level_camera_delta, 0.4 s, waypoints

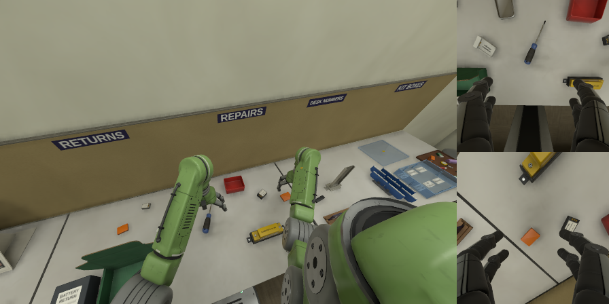R 325 712 423, 0 100 -1, -91 0 40, 92, tips 18 -56 147, 18 52 147, -18 52 147, -18 -52 147. L -90 587 263, 0 100 0, 96 0 28, 126, tips 18 74 147, 18 -74 147, -18 -74 147, -18 74 147. Base. Camera 871, 0 71 71, 100 0 0

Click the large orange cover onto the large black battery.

R523555534501561499477t500513500i500489500m500489500r500511500 L500500500 B500500500
